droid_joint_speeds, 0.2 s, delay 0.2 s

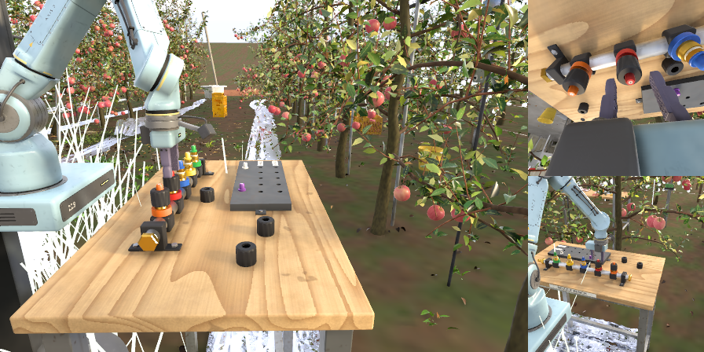R joints -13 32 -43 122 25 45 116, 450 -142 960, 0 0 -100, 5 100 0, 43. Torso joints 547. Camera 638 -800 1155, 1 95 -30, 100 -1 0

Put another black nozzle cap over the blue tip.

[0.58, 0.12, 0.54, -0.50, -0.38, 0.17, -1.37, 0.41, 0.000]
